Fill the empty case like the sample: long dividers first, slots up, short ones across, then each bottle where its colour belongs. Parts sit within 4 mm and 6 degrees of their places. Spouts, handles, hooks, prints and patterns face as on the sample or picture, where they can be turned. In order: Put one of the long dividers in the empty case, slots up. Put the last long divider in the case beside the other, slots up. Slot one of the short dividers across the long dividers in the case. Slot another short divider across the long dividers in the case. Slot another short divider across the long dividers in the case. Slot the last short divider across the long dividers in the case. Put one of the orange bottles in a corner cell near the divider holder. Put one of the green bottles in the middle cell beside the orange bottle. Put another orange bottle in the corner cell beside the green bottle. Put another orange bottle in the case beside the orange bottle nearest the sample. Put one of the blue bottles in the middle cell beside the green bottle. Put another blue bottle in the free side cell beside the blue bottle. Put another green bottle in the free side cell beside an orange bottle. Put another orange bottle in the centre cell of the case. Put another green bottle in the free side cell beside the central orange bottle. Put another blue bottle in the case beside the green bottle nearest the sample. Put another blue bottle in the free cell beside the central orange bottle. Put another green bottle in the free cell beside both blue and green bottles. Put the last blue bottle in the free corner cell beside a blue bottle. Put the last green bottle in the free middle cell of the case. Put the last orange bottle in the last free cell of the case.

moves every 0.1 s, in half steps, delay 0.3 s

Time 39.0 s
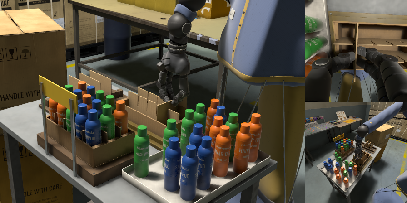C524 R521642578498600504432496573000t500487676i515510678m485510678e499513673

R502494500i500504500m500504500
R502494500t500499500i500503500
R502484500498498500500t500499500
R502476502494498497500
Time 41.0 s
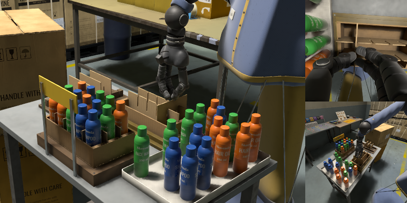C524 R521637579501600500430500572000t500489676i515508678m485508678e496511679

R502524502t500505498i500496498m500495498
R502524502t500502499i500498499m500498499
R502522500m500498499
R502518500
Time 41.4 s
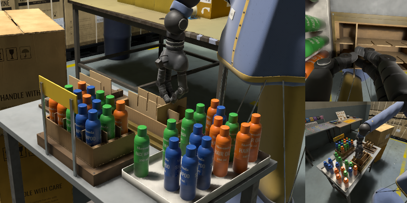C524 R521641579501600500430501572000t500493675i515505677m485505677e496513678

hold
R502506502t500502500
hold
hold
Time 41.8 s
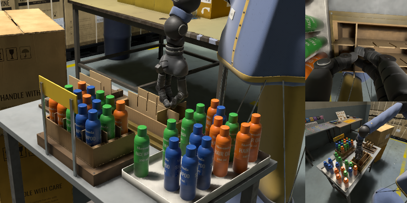C524 R521645579501600500430501572000t500492675i515505677m485505677e495516677

R502474500
R500444504500502500500t500499500i500502500m500501500
R486436517500514500500t500494501i500507501m500507501
R472448533500528500500t500490501i500511501m500511501
R456466547500536500500t500491501
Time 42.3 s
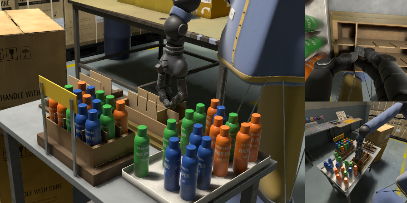C524 R521643579501600500430501572000t500492675i515505677m485505677e495515677

R447478556500536500500m500506500
R443486562500536500500
R442490564500536500500
R440492564500538500500
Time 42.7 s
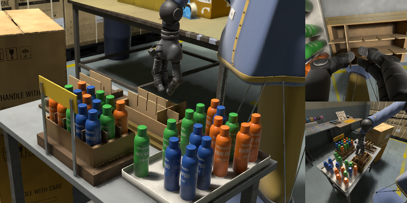C524 R515633585501600500443501582008t500484676i515515678m485514678e492510686

R440494566502536500500
R438494565502536500500
R436496567502536500500e472504567
R436498567502536500500
